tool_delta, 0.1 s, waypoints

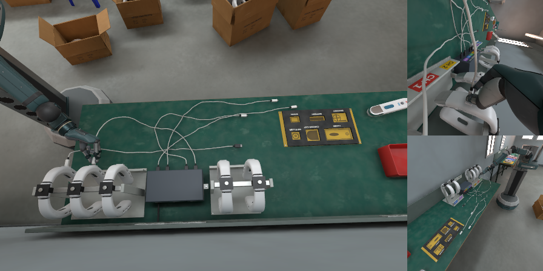R -470 811 185, 7 55 -83, 100 -1 8, 0, tips 17 37 124, 16 57 125, 7 45 62. Base. Camera 989, -3 94 33, 100 3 0

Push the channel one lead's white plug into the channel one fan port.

R497499502500500500500t504537479i509461475m500500500 B500500499
